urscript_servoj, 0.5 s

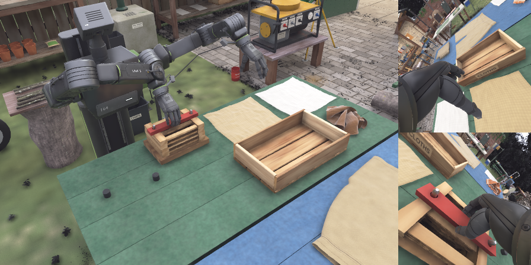R joints 123 -5 -103 110 81 -81 116, 386 125 122, 1 -1 -100, 100 -1 1, 26, tips 12 20 104, 17 59 105, 3 58 106, -11 59 102, -23 53 92. L joints 156 79 -129 100 -93 81 -151, 477 455 251, 0 -1 -100, -98 -21 0, 81, tips 13 10 103, 18 -89 104, 3 -90 105, -11 -90 102, -24 -88 86. Torso joints 581. Base. Camera 1329 -386 858, -67 44 -60, 59 80 -6
servoj([2.1474, -0.0789, -1.7943, 1.9176, 1.4207, -1.4055, 2.0242]) # right
rq_move(172) # right
set_thumb([0.012, 0.020, 0.104]) # right
set_index([0.017, 0.059, 0.105]) # right
set_middle([0.003, 0.058, 0.106]) # right
set_ring([-0.011, 0.059, 0.102]) # right
set_little([-0.023, 0.053, 0.092]) # right
servoj([2.7160, 1.3860, -2.2523, 1.7396, -1.6279, 1.4172, -2.6322]) # left
rq_move(0) # left
set_thumb([0.013, 0.010, 0.103]) # left
set_index([0.018, -0.089, 0.104]) # left
set_middle([0.003, -0.090, 0.105]) # left
set_ring([-0.011, -0.090, 0.102]) # left
set_little([-0.024, -0.088, 0.086]) # left
set_torso([0.581])
set_base([0.000, 0.000, 0.0000])

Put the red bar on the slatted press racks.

servoj([2.1483, -0.0772, -1.7932, 1.9175, 1.4218, -1.4064, 2.0222]) # right
rq_move(148) # right
set_thumb([0.012, 0.014, 0.105]) # right
set_index([0.017, 0.064, 0.106]) # right
set_middle([0.003, 0.064, 0.106]) # right
set_ring([-0.011, 0.064, 0.102]) # right
set_little([-0.023, 0.059, 0.092]) # right
